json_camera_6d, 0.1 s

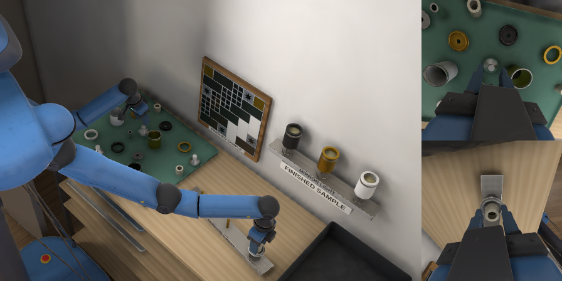R 163 361 1704, -7 68 73, -64 53 -56, 42. L -288 -92 2085, 13 50 85, 72 54 -43, 38. Base. Camera 1573, 8 -68 -73
{"right": {"position": [0.163, 0.361, 1.704], "rotation": [0.769, 0.503, -0.395, -0.635, 0.534, -0.558], "gripper": 0.042}, "left": {"position": [-0.288, -0.092, 2.085], "rotation": [0.677, -0.674, 0.294, 0.724, 0.541, -0.427], "gripper": 0.038}, "base": [0.000, 0.000, 0.000]}

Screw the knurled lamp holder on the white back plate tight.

{"right": {"position": [0.163, 0.361, 1.703], "rotation": [0.970, 0.219, -0.109, -0.234, 0.702, -0.673], "gripper": 0.043}, "left": {"position": [-0.288, -0.092, 2.085], "rotation": [0.677, -0.674, 0.294, 0.724, 0.541, -0.427], "gripper": 0.038}, "base": [0.000, 0.000, 0.000]}
